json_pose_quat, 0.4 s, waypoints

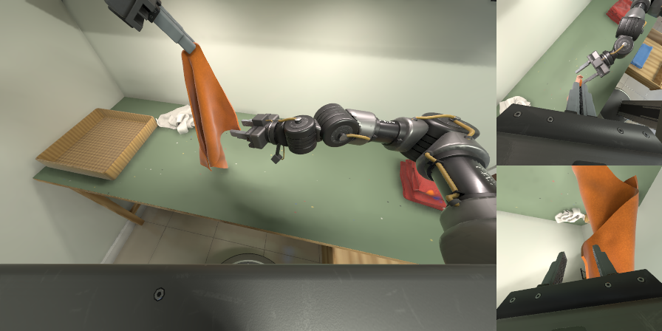R 534 27 1017, 54 75 -37, -81 59 0, 50. L 512 121 1256, 22 -57 -79, -97 -22 -11, 3. Base. Head 0 54. Camera 123 0 1383, 58 0 -81, 0 -100 0
{"right": {"position": [0.534, 0.027, 1.017], "rotation": [0.498, -0.377, 0.738, 0.255], "gripper": 0.050}, "left": {"position": [0.512, 0.121, 1.256], "rotation": [0.159, 0.728, -0.604, 0.281], "gripper": 0.003}, "base": [0.000, 0.000, 0.000], "head": [0.001, 0.951]}

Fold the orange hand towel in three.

{"right": {"position": [0.534, 0.028, 1.015], "rotation": [0.498, -0.378, 0.737, 0.254], "gripper": 0.030}, "left": {"rotation": [0.159, 0.727, -0.605, 0.282], "gripper": 0.000}, "head": [0.003, 0.950]}
